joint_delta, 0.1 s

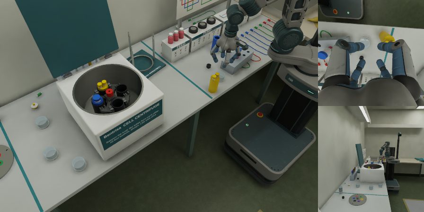R joints 55 -15 -1 134 0 47 1, 361 -310 176, 0 -1 -100, 75 -66 1, 56, tips 0 -37 157, 37 0 157, 0 38 157, -38 0 157. Torso joints 591. Base. Camera 1267 300 1053, -39 -51 -77, -78 62 -1

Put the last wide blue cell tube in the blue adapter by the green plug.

R575472460547501498452501t500499500i501500500m500500500r500500500 B500500500
